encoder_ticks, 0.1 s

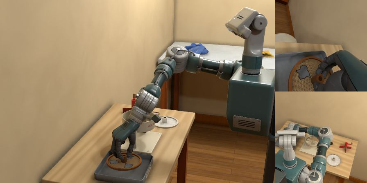R joints 102 -11 -107 85 73 -46 54, 443 320 69, 0 0 -100, 58 82 0, 15, tips 15 32 124, 23 61 124, 6 63 125, -10 43 56, -22 42 51. Torso joints 572. Base. Camera -152 1510 826, 39 -85 -35, -91 -41 0
3210,1924,834,3018,2878,1527,2664,15,15,32,124,23,61,124,6,63,125,-10,43,56,-22,42,51,572,0,0,2048

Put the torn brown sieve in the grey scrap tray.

3152,1929,851,3013,2822,1503,2661,0,15,43,120,23,56,123,6,56,122,-11,43,55,-22,42,51,572,0,0,2048
